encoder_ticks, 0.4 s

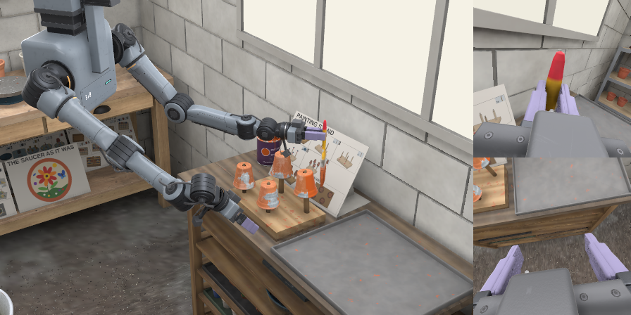R joints 57 1 48 46 -43 -88 -44, 735 -298 1177, 39 52 -76, 80 -59 0, 94. L joints 37 4 -8 54 8 0 8, 835 271 1211, 100 7 3, 7 -100 1, 20. Torso joints 725. Base. Camera 1303 -1848 2300, -31 82 -48, 94 35 -1
2697,2054,2599,2567,1559,1049,1553,94,2464,2095,1958,2664,2139,2051,2142,20,725,0,0,2048

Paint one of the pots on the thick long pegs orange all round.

2698,2056,2599,2565,1560,1049,1552,94,2421,2105,1965,2656,2133,2100,2151,0,725,0,0,2048
